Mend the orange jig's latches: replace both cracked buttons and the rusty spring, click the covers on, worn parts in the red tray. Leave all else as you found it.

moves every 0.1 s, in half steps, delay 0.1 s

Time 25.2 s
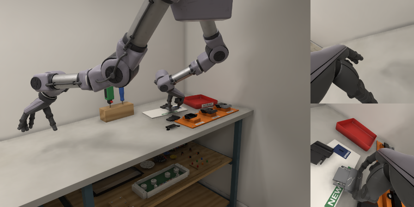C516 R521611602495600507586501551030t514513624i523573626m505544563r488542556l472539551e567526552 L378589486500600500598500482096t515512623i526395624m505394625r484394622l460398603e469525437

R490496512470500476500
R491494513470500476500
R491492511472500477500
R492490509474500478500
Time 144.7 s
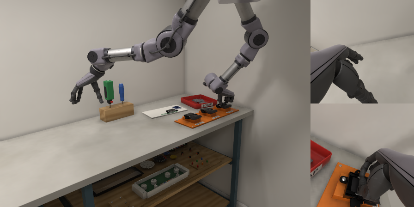C516 R598613616508598518589484543000t515539608i521552608m505545564r488542558l472539553e617512563 L419573522500600500598500481096t515512623i526395624m505394625r484394622l460398603e510508471

Rt500497500
Ri500503501
Rt500497501i500501501
hold
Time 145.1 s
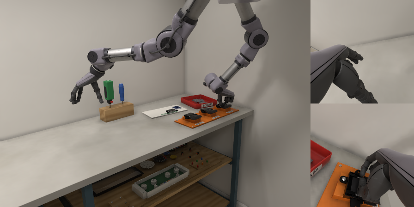C516 R598613616508598518589485543000t516537607i522555608m505545564r488542558l472539553e617512563 L419573522500600500598500481096t515512623i526395624m505394625r484394622l460398603e510508471

R500500500
Rt500498501
R500498500
R500494500
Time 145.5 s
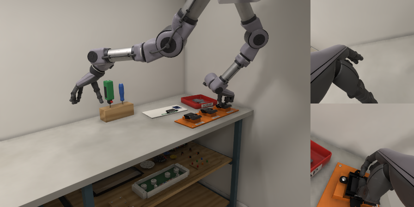C516 R598613616508598518589485543000t516536608i522555609m505545564r488542558l472539553e617512563 L419573522500600500598500481096t515512623i526395624m505394625r484394622l460398603e510508471

R500484500
R500470500497500501500t500501500i500501500m500499504r500499504l500499503
R498466499491498503500m500499507r500499505l500499504
R497468498483494508500i500501500m500499507r500498506l500499505
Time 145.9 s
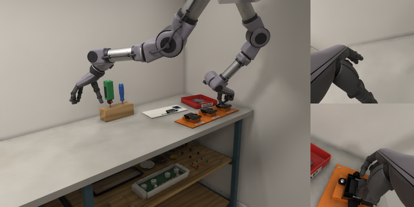C516 R598610616508598517589485544000t516535608i522556609m505544565r488542558l473539553e620510564 L419573522500600500598500481096t515512623i526395624m505394625r484394622l460398603e510508471

R491474492479492510500m500500506r500499505l500499504
R487482487479492510500
R488492485484494506500
Rm500500501r500500501l500500501
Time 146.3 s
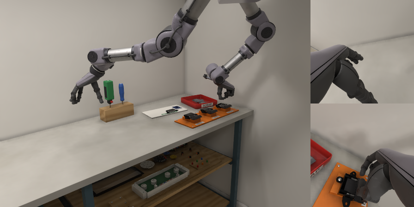C516 R596604614501600504587497549000t516536608i522557609m505543573r489540565l473538559e627504569 L419573522500600500598500481096t515512623i526395624m505394625r484394622l460398603e510508471

R498500499497500501500
hold
hold
Rt499499501i500502502
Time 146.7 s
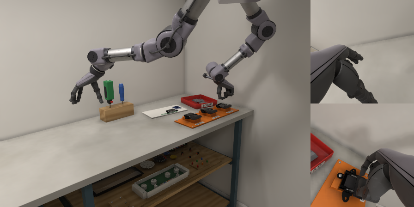C516 R595604613500600500587500550000t516536608i522557609m505543574r489540566l473538559e628503570 L419573522500600500598500481096t515512623i526395624m505394625r484394622l460398603e510508471

Rt499492509i501512511
Rt499476516i502529517
Rt500462515i504541513
Rt501463507i503535504
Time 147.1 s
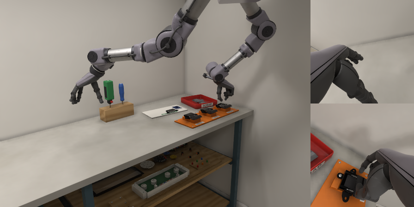C516 R595604613500600500587500550023t514521621i523576624m505543574r489540566l473538560e628503570 L419573522500600500598500481096t515512623i526395624m505394625r484394622l460398603e510508471

Rt501473499i502520498
hold
hold
Ri500501500
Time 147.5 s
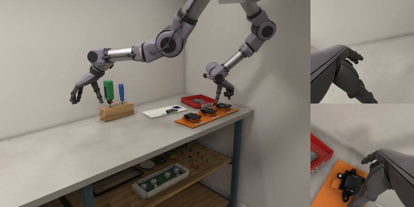C516 R595604613500600500587500550070t515488623i526604625m505543574r489540566l473538560e628503570 L419573522500600500598500481096t515512623i526395624m505394625r484394622l460398603e510508471

R487500499t500504501i500493501
R464500500t500508501i499490501
R435500501t500510501i499487500
R412500500t500511501i499489500
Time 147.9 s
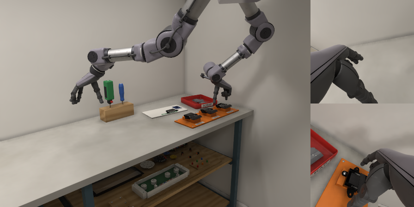C516 R590604613500600500587500550061t515493624i525596626m505543574r489540566l473538560e626505570 L419573522500600500598500481096t515512623i526395624m505394625r484394622l460398603e510508471

R396500499t500511500i499490500
R389500502t500511500i499490500
R392502501t500511500i499489500
R395502501t499511500i499490500
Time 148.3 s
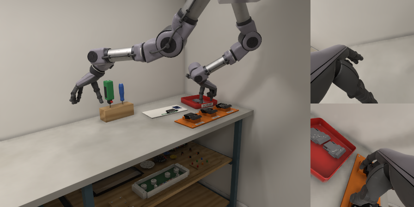C516 R568604613500600500587500550042t516506624i524583626m505543574r489540566l473538560e611515568 L419573522500600500598500481096t515512623i526395624m505394625r484394622l460398603e510508471

R392500501t500510500i500495500
R394500502t500499500
R392500501t500503499i499494499m500500498r500500498l500500499
R390500500t500498500i500498500m500500501r500500501l500500501
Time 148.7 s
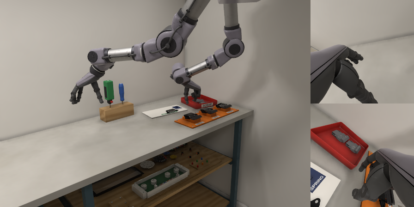C516 R544604614500600500587500550031t515514625i523576626m505543574r489540566l473538560e591522566 L419573522500600500598500481096t515512623i526395624m505394625r484394622l460398603e510508471

R396502502501498498500t500504500m500500501r500500501l500500501
R395506501i500499500m500500501r500500501l500500501
R415516499t500507499i499494499m500500498r500500498l500500498
R448532500t500502500i500501500m500500499r500500499l500500499
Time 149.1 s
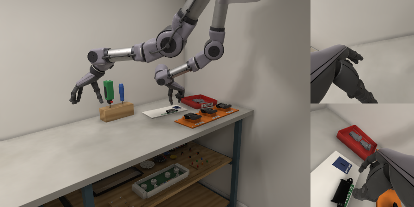C516 R521605614501600500586499551026t515517624i523573625m505543574r489540566l473538560e567524564 L419573522500600500598500481096t515512623i526395624m505394625r484394622l460398603e510508471

R477532502m500500501
R493516500m500500501r500500501
hold
hold
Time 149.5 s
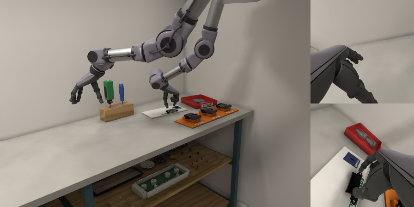C516 R516610614501600500586499551025t515518624i523574625m505543574r489540566l473538559e555523564 L419573522500600500598500481096t515512623i526395624m505394625r484394622l460398603e510508471

hold
R500514500502504501500
R500528500502508501500
R498524499
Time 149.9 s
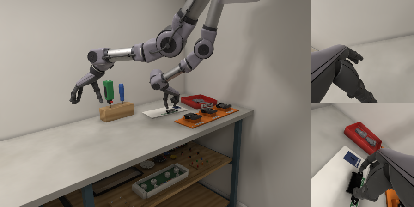C516 R516612614501600501587499549026t515518624i523574625m505543574r489540566l473538559e555523564 L419573522500600500598500481096t515512623i526395624m505394625r484394622l460398603e510508471

R500512500
R500504500
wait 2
Rt500504500i500497500
Rt500505500i500496500
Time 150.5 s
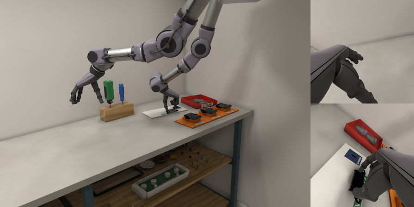C516 R516614614500600501588499548026t515518624i523574625m505543574r489540566l473538559e551522565 L419573522500600500598500481096t515512623i526395624m505394625r484394622l460398603e510508471

Rt500502500i500500501
Rt501505499i500497499m500500499
Rt501508498i500493498m500500497r500500497l500500498
Rt501509498i500492498
Rt501510498i500491498m500500497r500500497l500500497
R500498500t501511498i499490498m500500497r500500497
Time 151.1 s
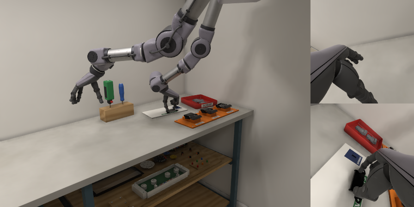C516 R516614614500600501588499548022t515521624i523573625m505543572r489540564l473538558e551522565 L419573522500600500598500481096t515512623i526395624m505394625r484394622l460398603e510508471

R500494500m500500497r500500497l500500498
R500490500m500500497l500500498
R500486500m500500497r500500497l500500498
R500478500
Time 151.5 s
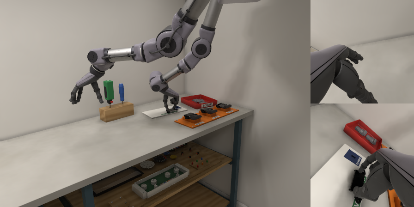C516 R516613614500600501588499548022t515521624i523573625m505544568r489540561l473538555e552522565 L419573522500600500598500481096t515512623i526395624m505394625r484394622l460398603e510508471

R500478500m500500497r500501497l500501498
R502488501
hold
Rm500501498r500501499l500501498
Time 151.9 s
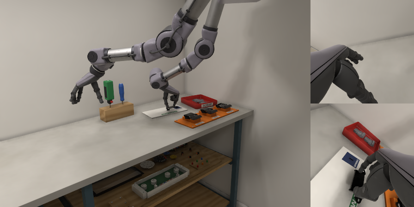C516 R516610614500600501588499548022t515521624i523573625m505544565r488541557l473538553e555523564 L419573522500600500598500481096t515512623i526395624m505394625r484394622l460398603e510508471

hold
R503488499
R507466500r500501499l500501499
R532458502
R567464503
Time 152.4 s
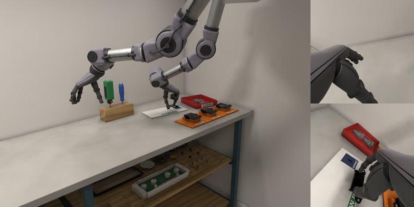C516 R517606614500600501588499548023t515521624i523573625m505545563r488542556l472539551e559523564 L419573522500600500598500481096t515512623i526395624m505394625r484394622l460398603e510508471

R595478504
R607492505501500498500
R608500506501498498500
R605502504501498498500
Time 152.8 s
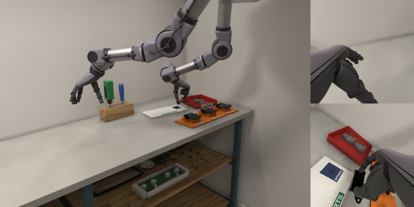C516 R535601615501600502588499548023t515521624i523573625m505545563r488543556l472540550e580524566 L419573522500600500598500481096t515512623i526395624m505394625r484394622l460398603e510508471

R607500505
R605500504501500498500
R607502505504498498500
R608502503
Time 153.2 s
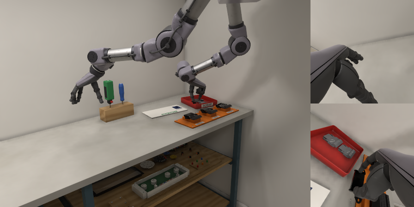C516 R558601615501600502587498549023t515521624i523573625m505545563r488543556l472540550e601519568 L419573522500600500598500481096t515512623i526395624m505394625r484394622l460398603e510508471

R605500504
R601500506501498498500
R590506504
R565512502
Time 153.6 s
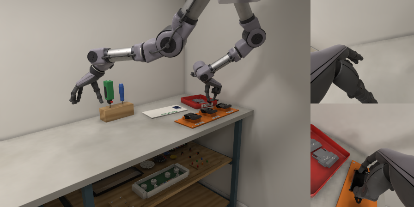C516 R581601617502600504587496550023t515521624i523573625m505545563r488543556l472540550e619510570 L419573522500600500598500481096t515512623i526395624m505394625r484394622l460398603e510508471

R540512500
R516506501
hold
hold
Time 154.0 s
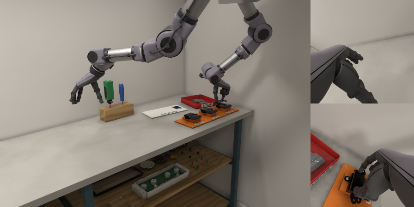C516 R591603617503600504586496550023t515521624i523573625m505545563r488543556l472540550e624506571 L419573522500600500598500481096t515512623i526395624m505394625r484394622l460398603e510508471

hold
R497510501
R497520501
R498520499
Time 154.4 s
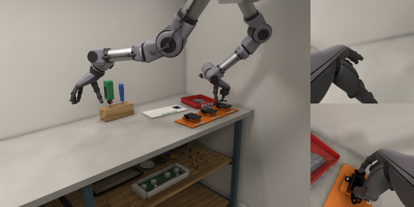C516 R591604617503600504586496550023t515521624i523573625m505545563r488543556l472540550e623506571 L419573522500600500598500481096t515512623i526395624m505394625r484394622l460398603e510508471

R502512501
hold
R502502504
R503500502
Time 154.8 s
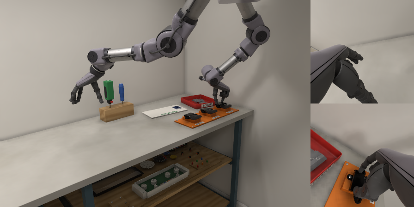C516 R591607617503600504587496550023t515521624i523573625m505545563r488543556l472540550e621508570 L419573522500600500598500481096t515512623i526395624m505394625r484394622l460398603e510508471

R503500502
R503502502499500502500
R502504501498500503500
R502504501497500505500
